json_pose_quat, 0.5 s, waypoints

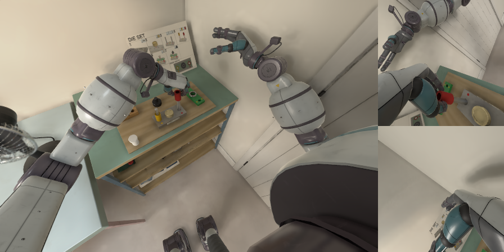R 680 -373 366, 56 83 -1, 83 -56 6, 119, tips 21 -14 152, 30 130 154, 6 130 155. L 662 -180 167, 36 -12 -93, 26 96 -2, 26, tips 21 -35 153, 30 -83 155, 6 -80 154. Base. Camera 168 -28 653, 50 -22 -84, -40 -92 0
{"right": {"position": [0.680, -0.373, 0.366], "rotation": [0.313, -0.618, -0.352, -0.629], "gripper": 0.119, "thumb": [0.021, -0.014, 0.152], "index": [0.030, 0.130, 0.154], "middle": [0.006, 0.130, 0.155]}, "left": {"position": [0.662, -0.180, 0.167], "rotation": [0.189, 0.128, 0.973, -0.035], "gripper": 0.026, "thumb": [0.021, -0.035, 0.153], "index": [0.030, -0.083, 0.155], "middle": [0.006, -0.080, 0.154]}, "base": [0.000, 0.000, 0.000]}

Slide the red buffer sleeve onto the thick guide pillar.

{"left": {"position": [0.662, -0.180, 0.124], "gripper": 0.011, "thumb": [0.022, -0.049, 0.150], "index": [0.029, -0.074, 0.152], "middle": [0.006, -0.076, 0.153]}}
